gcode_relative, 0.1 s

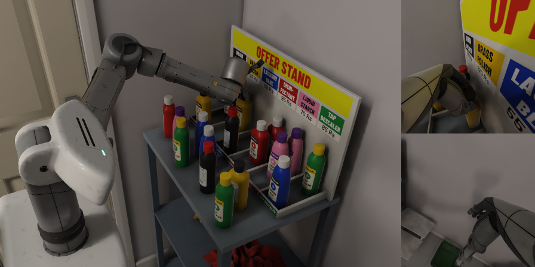R 489 -464 436, 0 0 -100, 100 0 0, 104, tips 9 -10 133, 25 112 135, 7 113 135, -11 113 131. L 747 555 156, 50 2 -87, 2 -100 -1, 23, tips 15 -30 134, 26 -69 135, 6 -69 135, -11 -47 60. Base. Camera 68 -439 826, 37 73 -58, 89 -45 0

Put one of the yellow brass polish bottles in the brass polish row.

T2 G91 G1 X0.5 Y-0.6 Z-0.5 A0.0 B0.0 C0.0 S7.9
T2 M100 (thumb) 0.0 3.0 1.1
T2 M100 (index) 0.6 -1.7 1.1
T2 M100 (middle) -0.2 -1.6 0.2
